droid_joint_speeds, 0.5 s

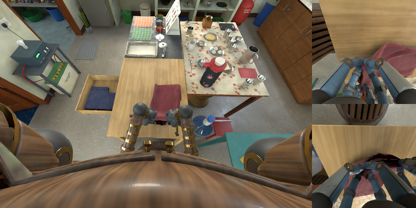R joints 5 -25 -17 132 1 -99 -34, 371 -101 224, 14 17 -98, 69 69 22, 3, tips 0 -6 178, 12 1 179, 0 17 179, -11 0 179. L joints 3 -22 -24 130 -2 -99 -116, 375 49 224, 14 -17 -98, 70 71 -2, 5, tips 0 10 180, 11 1 179, 0 -14 180, -18 0 179. Torso joints 538. Base. Camera 93 2 1077, 44 2 -90, 4 -100 0

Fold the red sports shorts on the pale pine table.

[0.01, 0.27, -0.04, 0.06, 0.03, -0.17, 0.06, 1.00, 0.000, 0.000, 0.000, 0.000, 0.000, 0.000, 0.000, 0.000, 0.000, 0.000, 0.000, 0.000, 0.00, 0.27, -0.03, 0.06, 0.03, -0.16, 0.05, 1.00, 0.000, -0.002, -0.002, -0.001, 0.000, -0.004, 0.000, 0.000, 0.000, 0.004, 0.000, -0.002, 0.000, 0.000, 0.000, 0.000]
